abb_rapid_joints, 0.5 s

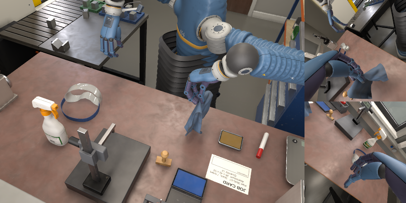R joints 129 5 -91 90 -76 76 -135, 585 267 202, -20 -18 -96, 70 66 -27, 39, tips 15 15 144, 23 68 142, 6 68 142, -10 69 138. L joints 77 114 -44 116 132 -80 -39, 389 622 182, -2 3 -100, -64 77 4, 2, tips 14 -25 145, 22 -41 142, 5 -41 142, -11 -42 137. Torso joints 220. Camera 782 1090 769, -28 -63 -73, -93 37 4
T_ROB_R: MoveAbsJ [128.9,4.6,-90.5,90.4,-75.6,75.7,-135.1], vmax, fine, tool0;
T_ROB_R: g_MoveTo 38.5;
T_ROB_R: Set_thumb [14.9,14.7,144.4];
T_ROB_R: Set_index [22.8,68.2,142.2];
T_ROB_R: Set_middle [6.0,68.3,141.8];
T_ROB_R: Set_ring [-10.5,68.7,137.7];
T_ROB_L: MoveAbsJ [76.5,113.6,-44.0,116.2,131.6,-80.4,-39.4], vmax, fine, tool0;
T_ROB_L: g_MoveTo 1.6;
T_ROB_L: Set_thumb [14.1,-24.5,144.7];
T_ROB_L: Set_index [22.2,-41.2,141.8];
T_ROB_L: Set_middle [5.3,-41.0,141.6];
T_ROB_L: Set_ring [-10.7,-42.1,137.4];
Set_torso [219.6];

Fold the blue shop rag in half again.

T_ROB_R: g_MoveTo 38.8;
T_ROB_R: Set_thumb [14.8,14.2,144.7];
T_ROB_R: Set_index [22.9,68.8,141.5];
T_ROB_R: Set_middle [5.7,67.9,142.4];
T_ROB_R: Set_ring [-10.7,69.0,137.9];
T_ROB_L: MoveAbsJ [76.6,113.6,-44.0,116.2,131.6,-80.4,-39.4], vmax, fine, tool0;
T_ROB_L: g_MoveTo 0.0;
T_ROB_L: Set_thumb [15.2,-38.9,144.5];
T_ROB_L: Set_index [20.0,-33.6,138.0];
T_ROB_L: Set_middle [5.7,-37.4,139.8];
T_ROB_L: Set_ring [-10.7,-42.3,137.4];
